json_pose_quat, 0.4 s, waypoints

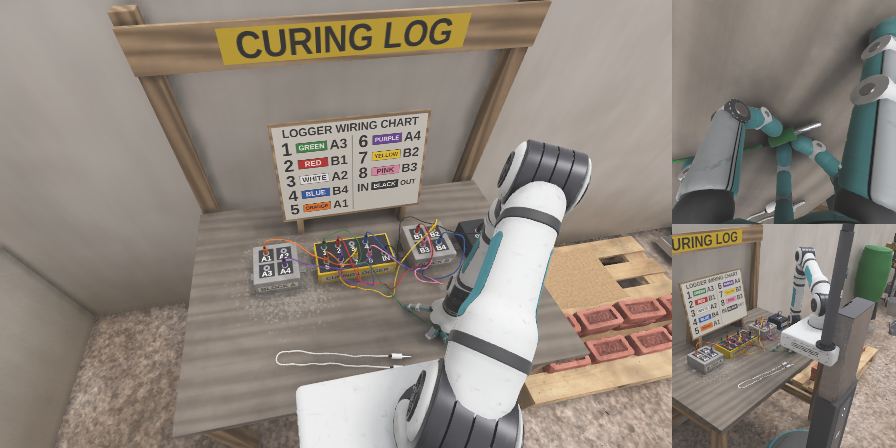R 345 -216 0, -3 2 -100, -88 46 3, 18, tips 0 -17 132, 113 -37 129, 10 14 133, -10 14 133, -113 -37 128. Base. Camera 18 171 976, 63 -11 -76, -18 -98 0
{"arm": {"position": [0.345, -0.216, 0.000], "rotation": [0.006, 0.517, -0.856, -0.014], "gripper": 0.018, "thumb": [0.000, -0.017, 0.132], "index": [0.113, -0.037, 0.129], "middle": [0.010, 0.014, 0.133], "ring": [-0.010, 0.014, 0.133], "little": [-0.113, -0.037, 0.128]}, "base": [0.000, 0.000, 0.000]}

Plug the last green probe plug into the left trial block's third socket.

{"arm": {"position": [0.345, -0.216, -0.001], "rotation": [0.006, 0.517, -0.856, -0.015], "gripper": 0.014, "thumb": [0.000, -0.017, 0.133], "middle": [0.009, 0.013, 0.133], "ring": [-0.006, 0.008, 0.133], "little": [-0.113, -0.037, 0.129]}, "base": [0.000, 0.000, -0.001]}
